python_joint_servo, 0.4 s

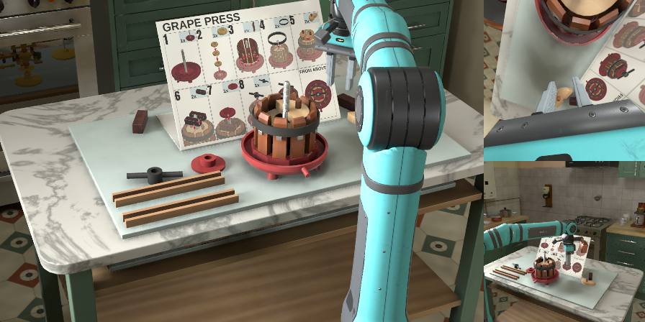R joints 34 -5 99 0 85 28, 515 -309 154, 1 0 -100, 88 47 1, 32. Camera -651 798 914, 69 -50 -52, -58 -81 1
arm.servo_j([0.601, -0.081, 1.728, 0.007, 1.490, 0.481])
arm.gripper.move(0.032)

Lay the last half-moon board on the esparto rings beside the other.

arm.servo_j([0.697, 0.007, 1.707, 0.007, 1.423, 0.064])
